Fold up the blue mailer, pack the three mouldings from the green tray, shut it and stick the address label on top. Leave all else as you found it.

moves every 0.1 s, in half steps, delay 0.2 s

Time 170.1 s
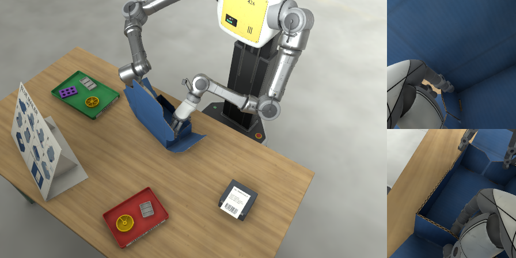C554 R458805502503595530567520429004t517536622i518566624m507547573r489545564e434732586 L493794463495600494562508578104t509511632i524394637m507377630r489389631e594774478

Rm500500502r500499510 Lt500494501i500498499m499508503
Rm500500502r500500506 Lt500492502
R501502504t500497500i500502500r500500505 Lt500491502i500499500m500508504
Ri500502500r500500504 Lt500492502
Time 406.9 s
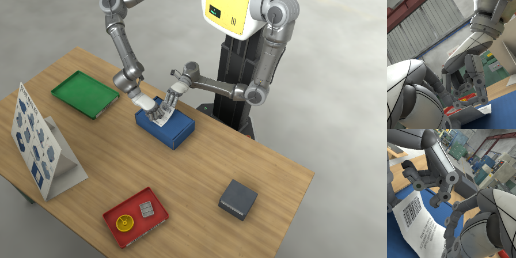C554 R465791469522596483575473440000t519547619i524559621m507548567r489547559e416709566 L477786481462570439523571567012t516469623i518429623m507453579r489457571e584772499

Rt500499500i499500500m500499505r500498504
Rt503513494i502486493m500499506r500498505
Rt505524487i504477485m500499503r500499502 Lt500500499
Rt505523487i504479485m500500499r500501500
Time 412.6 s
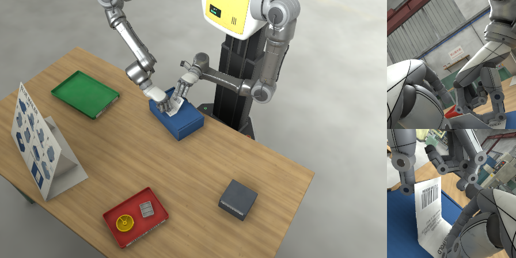C554 R476794484521596483575473440000t520548618i520558618m507549567r489547560e413704571 L488780491462570439523571567021t515475622i517423623m507452580r489457571e593773504

Rt498493503i498505503m500500499
Rt501503498i501495497m500499503r500499502
Rt503513492i503484489m500498505r500499503
Rt504517489i505480485
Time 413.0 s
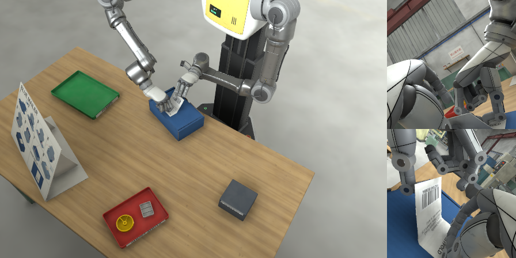C554 R476794484521596483575473440000t520548619i521563622m507550564r489547558e413704571 L488780491462570439523571567021t515475622i517423623m507452580r489457571e593773504

Ri505483488m500500501r500500501
Rt503515491i505485490m500501498r500500499 Lt500501500
Rt502510495i504489494m500501497r500501498
Rt501505498i503494498r500501498
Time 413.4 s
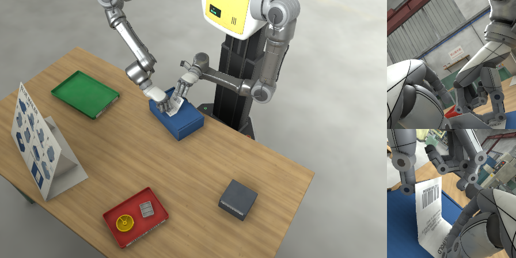C554 R476794484521596483575473440000t520549617i520559618m507548569r489547561e413704571 L488780491462570439523571567021t516475622i517423623m507452580r489457571e593773504

Rt500499501i501499501m500501497r500501498
Rt500499501m500501498r500501498
Rt502509495i499490494m500500501r500499501
Rt504516489i503482486m500499503
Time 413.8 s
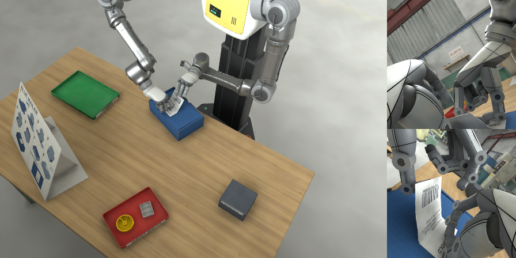C554 R476794484521596483575473440000t520549618i524560620m507549565r489547559e413704571 L489780491462570439523571567022t515476622i517423623m507452580r489457571e593773504

Rt504516490i502483487
Ri499485490 Lt500499500
Rt503513493i504487492m500501499r500501499
Rt502508496i504492496m500501497r500501498
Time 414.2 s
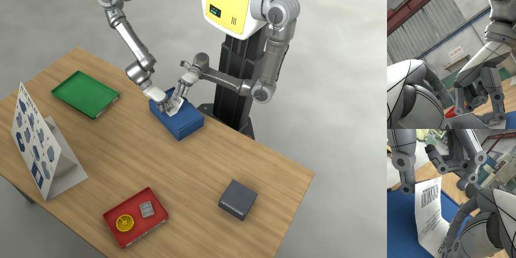C554 R476794484521596483575473440000t520548617i520559618m507549567r489547560e413704571 L489780491462570439523571567022t515476622i517423623m507452580r489457571e593773504

Rt500503499i502497499
Rt499497502i501502502m500501497r500501498
Rt499495503i497504503m499500500r500501499
Rt501504498i500493497m500499504r500499502
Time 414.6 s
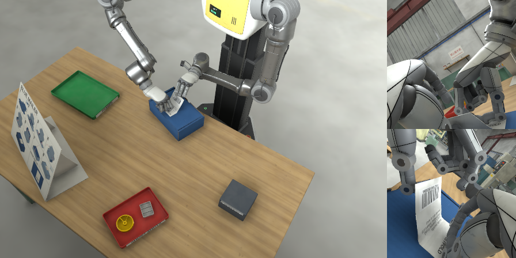C554 R476794484521596483575473440000t520549618i524559619m507550565r489547558e413704571 L488780491462570439523571567021t515475622i517423623m507452580r489457571e593773504

Rt503514491i503483488m500498505r500499503
Rt504517489i504481485m500499503
Ri504483488r500500501
Rt503513493i504487492m500501498r500501498
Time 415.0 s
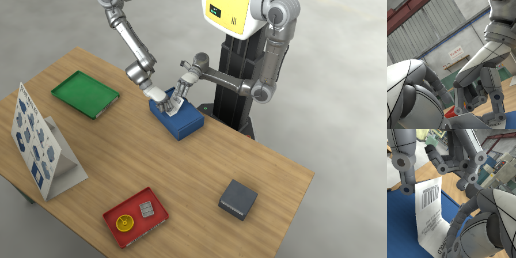C554 R476794484521596483575473440000t520548618i520559619m507548568r489546560e413704571 L488780491462570439523571567021t515475622i517423623m507452580r489457571e593773504

Rt502508496i504491496m500501497
Rt500503499i502496499r500501498
Rt499497502i501501502m500501497r500501498
Rt499495503i497504503m500500499 Lt500501500
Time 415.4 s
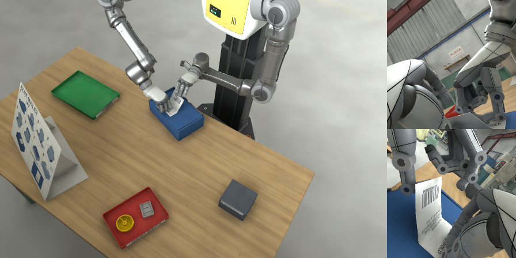C554 R476794484521596483575473440000t520549618i522559619m507549566r489547559e413704571 L488780491462570439523571567021t515475622i517423623m507452580r489457571e593773504

Rt501505498i500493496m500499503r500499502
Rt503514491i504483488m500498505r500499503
Rt504517489i504480485m500499503
Ri505483488r500500501
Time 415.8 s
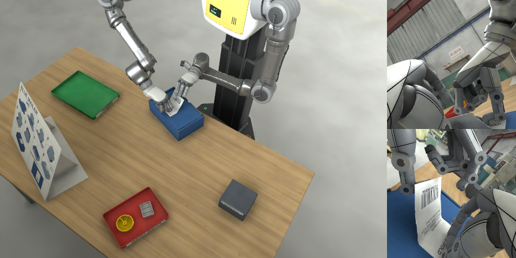C554 R476794484521596483575473440000t520549618i522560620m507549566r489547559e413704571 L489780491462570439523571567022t515476622i517423623m507452580r489457571e593773504

Rt503513493i505486492m500501498r500501498
Rt502508496i504491496m500501497
Rt500502499i502496499r500501498 Lt500499500
Rt499497502i501501502m500501497r499501498
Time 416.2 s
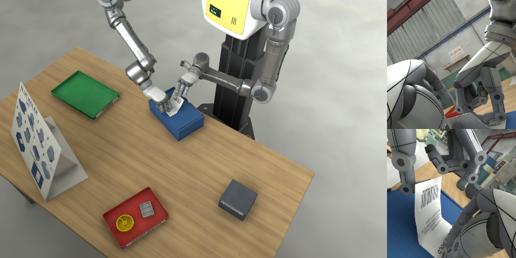C554 R476794484521596483575473440000t520549618i520559619m507549567r489547560e413704571 L488780491462570439523571567022t515476622i517423623m507452580r489457571e593773504

Rt500499500i498499500m500501499
Rt502509495i501489493m500499503r500499501
Rt504517489i504481485r500499502
Ri502482487m500499503
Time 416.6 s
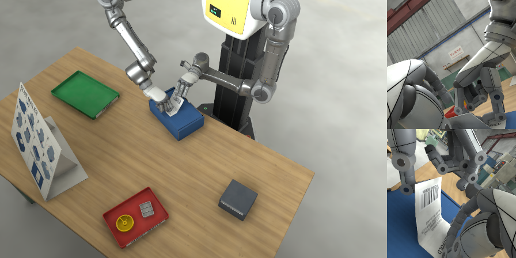C554 R476794484521596483575473440000t520548618i522561621m507550564r488547558e413704571 L489780491462570439523571567021t515475622i517423623m507452580r489457571e593773504

Rt503516490i500485489r500500501
Rt502512494i503487493m500501498r500501498
Rt501507497i503493497m500501497
Rt500502500i502498500
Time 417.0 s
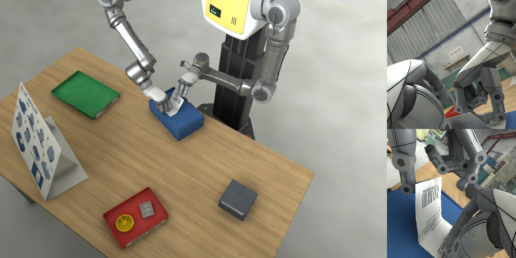C554 R476794484521596483575473440000t520549617i520559618m507548568r489547560e413704571 L488780491462570439523571567021t515475622i517423623m507452580r489457571e593773504

Rt499496502i501503503m500501497r500501498
Rt499497502i499501502m500500501r500501500
Rt501506497i501491495m500499504r500499503
Rt504516490i504481486
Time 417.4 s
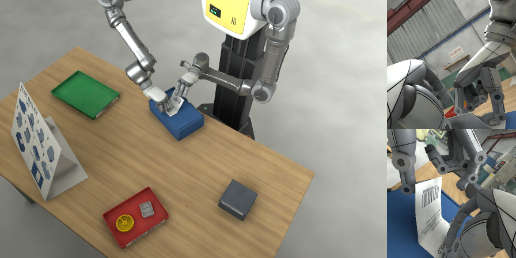C554 R476794484521596483575473440000t520548618i522561621m507550564r489547558e413704571 L488780491462570439523571567021t515475622i517423623m507452580r489457571e593773504

Rt504517489i504481486 Lt500501499
Ri503483488
Rt503512493i504487492m500501497r500501498
Rt501507496i503493496
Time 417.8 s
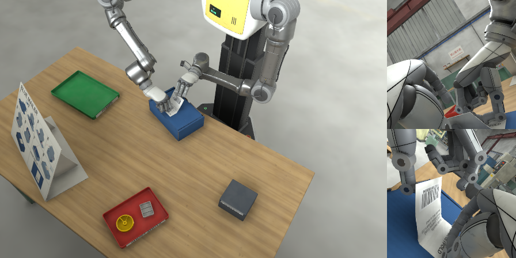C554 R476794484521596483575473440000t520549618i520559619m507549568r489546561e413704571 L488780491462570439523571567022t515476622i517423623m507452580r489457571e593773504

Rt500502500i502497500r500501498 Lt500499500
Rt499496502i501503502m500501497r500501498
Rt499497502i499501502m500500501r500500499
Rt501507496i501491494m500499503r500499502
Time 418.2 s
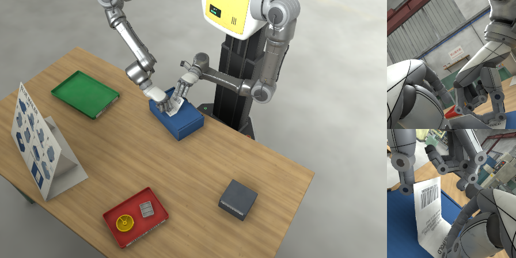C554 R476794484521596483575473440000t520548618i522560620m507550565r489547559e413704571 L488780491462570439523571567022t515476622i517423623m507452580r489457571e593773504

Rt503516490i504481486m500498504r500499503 Lt500499500
Rt504517489m500499502
Rt503516490
Rt502512494i503487493m500501498r500501498
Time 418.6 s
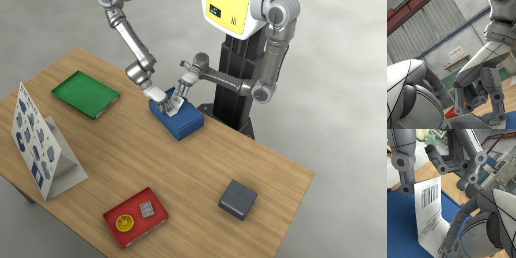C554 R476794484521596483575473440000t520549618i520559618m507548568r489546560e413704571 L488780491462570439523571567021t515475622i517423623m507452580r489457571e593773504

Rt501507497i503492497m500501497
Rt500501500i502497500 Lt500499501
Rt499496502i501502502m500501497r500501498 L503500500
Rm500500501r500500499 L506506501506500498500
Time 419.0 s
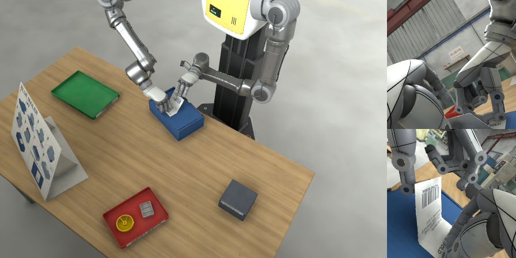C554 R476794484521596483575473440000t520549618i522560620m507549565r489547559e413704571 L488780491462570439523571567021t515475622i517423623m507452580r489457571e593773504

Rt501506497i501492495m500499504r500499502 L508514501515500493500
Rt504515490i504482487r500499503 L510518503521502491500
Rt504517489i504481486 L507518502524504489500t500501499
Ri504483488r500500501 L506516498528504487500
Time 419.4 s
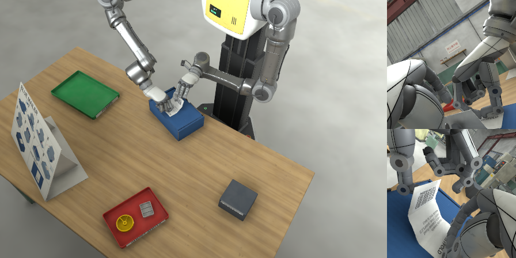C554 R476794484521596483575473440000t520549618i522559619m507549568r489546560e413704571 L490783492465577446526563573020t516474623i517423623m507452580r489457571e595773506

Rt503512493i504487492m500501497r500501498 L506514498530504487500e500502507
Rt501507497i503492497 L510508503523502490500e502500503
Rt500502500i502497500r500501498 L514502509511502494500
Rt499497502i501502502m500501497r500501498 L517500512
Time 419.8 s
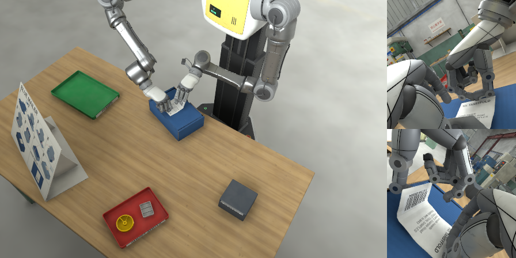C554 R476794484521596483575473440000t520548618i520559618m507549566r489547559e413704571 L491787493471589464533545583021t515475622i517423623m507452580r489457571e596773508

Rt498493503i498505503m500500499 L517500512
Rt500501499i500496498m500499503r500499502 L518498514
Rt502511494i502485491m500498505r500498504 L517498512
Rt504518489i505479485m500499504r500499503 L510500507
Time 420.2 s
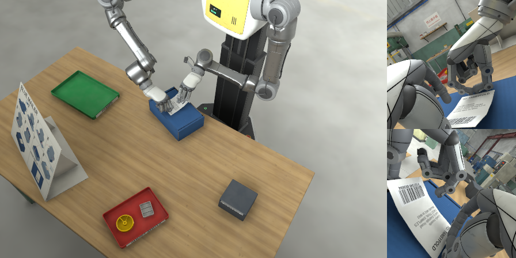C554 R476794484521596483575473440000t520548619i521562621m507549565r489547558e413704571 L495787496472589465534543583021t515475622i517423623m507452580r489457571e599773509

Rt504517490i505482487m500500501r500500501 L504500502
Rt503515491i505485490m500501499r500501498
Rt502510495i504489494m500501497r500501497
Rt501505498i503494498
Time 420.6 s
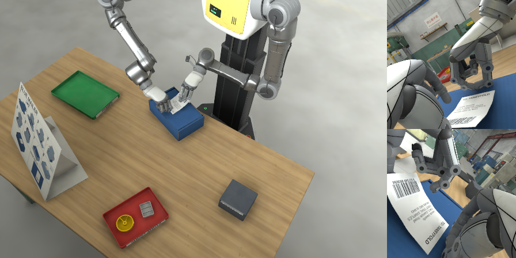C554 R476794484521596483575473440000t520549618i520559619m507549568r489546561e413704571 L496787497472589465534543583021t515475622i517423623m507452580r489457571e600773510

Rt500499501i501499501m500501497r500501498
Rt500500501
Rt502509494i499490493m500500501r500500501 Lt500501501
Rt504516489i503482486m500499503
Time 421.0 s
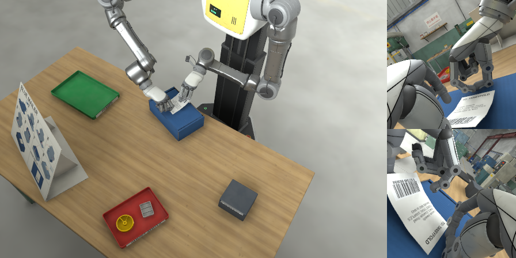C554 R476794484521596483575473440000t520548618i523560621m507550565r489547558e413704571 L496787497472589465534543583021t515475622i517423623m507452580r489457571e600773510

Ri501483487
Rt503515491i498486491
Rt502512494i503488493m500501498r500501499 Lt500499500
Rt501507497i503493497m500501497r500501498
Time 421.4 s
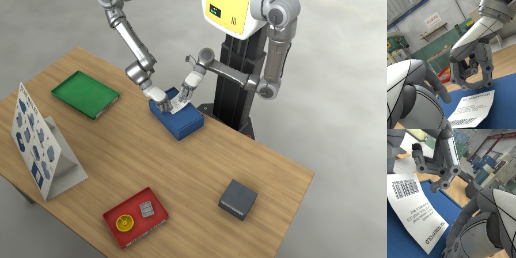C554 R476794484521596483575473440000t520548617i520558618m507549568r489547559e413704571 L496787497472589465534543583022t515476623i517423623m507452580r489457571e600773510

Rt500502500i502498500 Lt500499499
Rt499496502i501503503m500501497r500501498
Rt499494503i499504503m500500501r500501500
Rt501504498i501494496m500498504r500499503
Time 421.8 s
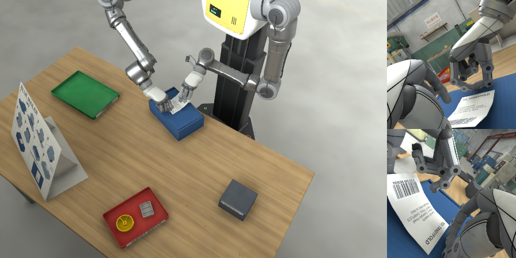C554 R476794484521596483575473440000t520548618i522560620m507550564r489547558e413704571 L496787497472589465534543583021t515475622i517423623m507452580r489457571e600773510

Rt503514492i503483488m500498505
Rt504517489i504480485m500499503
Ri504483488
Rt503514492i505486491m500501498r500501498
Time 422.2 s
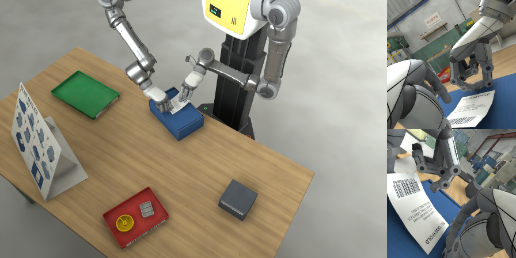C554 R476794484521596483575473440000t520549618i520559619m507548568r489546561e413704571 L496787497472589465534543583021t515475622i517423623m507452580r489457571e600773510

Rt502509496i504490495m500501497
Rt501503499i503495499r500501498
Rt499498501i501500501m500501497r500501498
Rt498492504i495506504r500501498
Rt500502499i498495498m500499502r500499501
